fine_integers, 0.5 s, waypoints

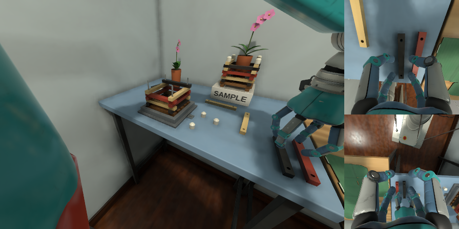R 301 -59 164, 1 0 -100, 50 86 1, 44, tips 0 -28 123, 28 0 123, 0 29 123, -28 0 123. L 471 1 48, 0 1 -100, 88 -47 0, 44, tips 0 29 123, 29 0 123, 0 -29 123, -29 0 123. Base. Head 45 33. Camera 140 63 245, 59 59 -54, 71 -71 0
30106,-5862,16417,8191,30250,108,4352,0,-2833,12328,2817,0,12265,0,2859,12307,-2826,0,12301,47107,150,4768,-26898,-16153,-90,4399,0,2868,12285,2859,0,12290,0,-2871,12287,-2915,0,12305,0,0,0,7858,5748

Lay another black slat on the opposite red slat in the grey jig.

30126,-5863,16405,8195,30251,107,4362,0,-2831,12332,2875,0,12273,0,2890,12316,-2859,0,12310,47141,158,1710,-26961,-16036,-62,4428,0,2813,12343,2850,0,12295,0,-2924,12337,-2906,0,12311,-1,0,0,7853,5748
